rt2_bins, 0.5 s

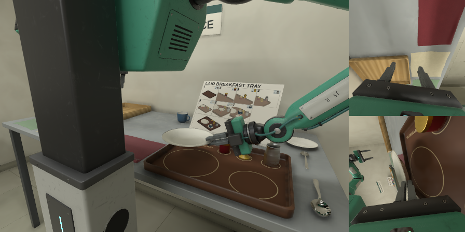R 233 -158 98, 1 93 -37, 0 -37 -93, 6. L 370 433 243, 6 25 -97, -96 26 0, 62. Base. Camera -328 -342 335, 84 49 -25, 50 -86 0

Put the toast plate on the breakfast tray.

0 123 118 110 128 128 128 255 128 128 128 128 128 128 110 128 128 128
